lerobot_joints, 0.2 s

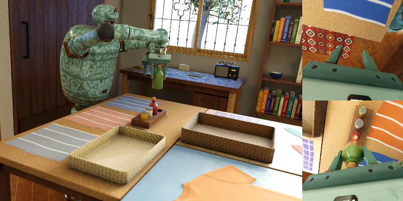R joints 127 25 -109 80 -112 109 -104, 595 -175 230, 9 -15 -98, -87 -50 0, 55. L joints 112 61 -92 136 133 -110 21, 373 228 155, -1 0 -100, -100 1 1, 60. Torso joints 233. Base. Camera 1133 -1570 505, -36 89 -26, 91 40 8
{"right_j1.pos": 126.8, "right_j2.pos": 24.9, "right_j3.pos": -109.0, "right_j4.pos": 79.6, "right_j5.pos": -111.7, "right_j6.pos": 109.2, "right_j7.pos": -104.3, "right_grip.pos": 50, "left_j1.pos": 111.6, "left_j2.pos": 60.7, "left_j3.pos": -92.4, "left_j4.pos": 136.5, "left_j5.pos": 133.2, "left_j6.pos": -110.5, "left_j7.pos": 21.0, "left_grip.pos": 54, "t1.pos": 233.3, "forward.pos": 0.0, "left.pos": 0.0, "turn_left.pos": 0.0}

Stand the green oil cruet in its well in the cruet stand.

{"right_j1.pos": 124.4, "right_j2.pos": 21.9, "right_j3.pos": -108.1, "right_j4.pos": 79.1, "right_j5.pos": -112.0, "right_j6.pos": 107.6, "right_j7.pos": -100.6, "right_grip.pos": 43, "left_j1.pos": 111.6, "left_j2.pos": 60.8, "left_j3.pos": -92.4, "left_j4.pos": 136.5, "left_j5.pos": 133.2, "left_j6.pos": -110.4, "left_j7.pos": 21.0, "left_grip.pos": 54, "t1.pos": 233.3, "forward.pos": 0.0, "left.pos": -0.1, "turn_left.pos": 0.0}
